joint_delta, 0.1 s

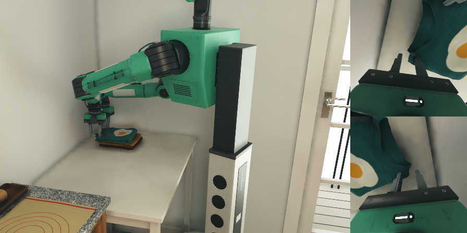R joints 50 -3 -34 39 24 -84 -79, 733 -81 852, 1 1 -100, 98 21 1, 36. L joints 68 10 -99 57 76 -68 -2, 672 50 853, 1 2 -100, -81 -59 -2, 36. Torso joints 801. Base. Camera -705 1300 1586, 53 -78 -32, -82 -57 3

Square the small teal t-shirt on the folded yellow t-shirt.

R488515501560497478513503 L516512497537484489530503 B500500500
